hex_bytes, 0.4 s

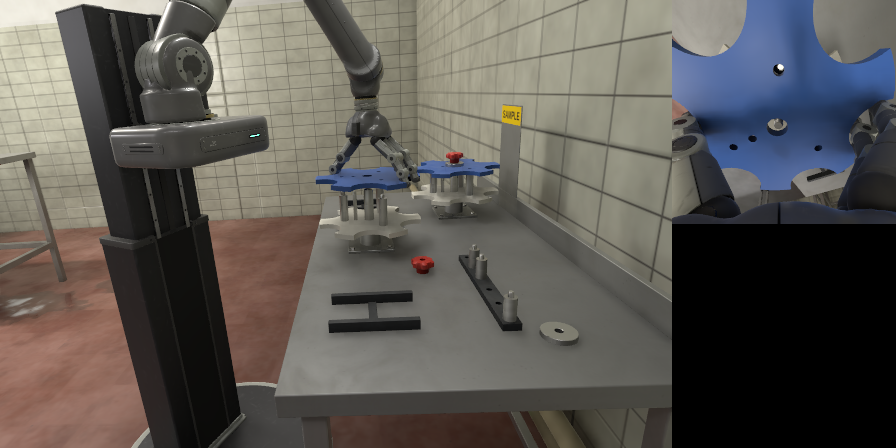R 73 222 1053, 1 100 -2, 84 -2 -54, 152, tips 0 -113 162, 30 111 164, 0 95 173, -30 111 164. Base. Camera 401, -2 30 95, 100 7 0

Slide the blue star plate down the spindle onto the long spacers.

7FE8038AD7EB80F814000800800800800800800800800800800800800800800800
